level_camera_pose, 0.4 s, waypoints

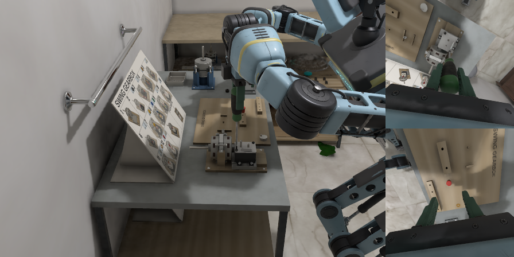R 168 595 1319, -1 100 0, -100 -1 7, 53. L 109 495 973, 0 100 -1, 15 -1 -99, 31. Base. Camera 721, -2 51 86, 100 3 0
R542649580499600500400499507053 L527624493500600499515499401031 B500500500

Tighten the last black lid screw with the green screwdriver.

L527623493500600499461499408000
